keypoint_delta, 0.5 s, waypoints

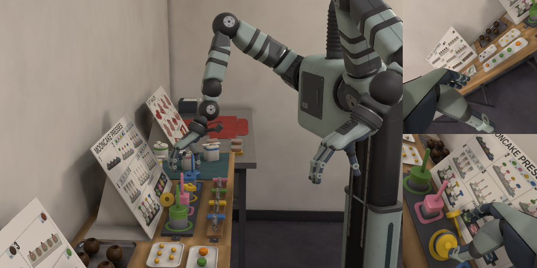R -57 519 1488, 6 99 -16, -93 0 -36, 64, tips 12 1 105, 20 78 105, 5 78 105, -8 34 55. L 271 352 954, 0 100 0, 97 0 25, 81, tips 13 10 103, 18 -89 104, 3 -89 105, -11 -90 102. Base. Camera 625, 0 26 96, 100 2 0

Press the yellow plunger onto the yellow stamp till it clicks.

R496497492490501544523502491t500500500i500500500m500500500r500500500 L500500500 B500500500
